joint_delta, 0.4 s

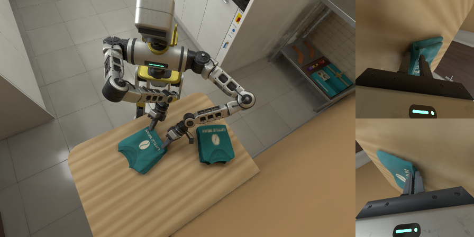R joints 106 -14 -121 113 -111 91 79, 352 11 825, 63 -28 -72, -53 52 -67, 5. L joints 88 55 -113 125 -144 34 144, 445 99 827, 53 -51 -68, 49 -47 73, 23. Torso joints 329. Base. Camera 702 80 1768, -42 7 -91, -10 99 12

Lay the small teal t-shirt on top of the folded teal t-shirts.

R500499500500500500500495 L598419459455729570400500 B500500500
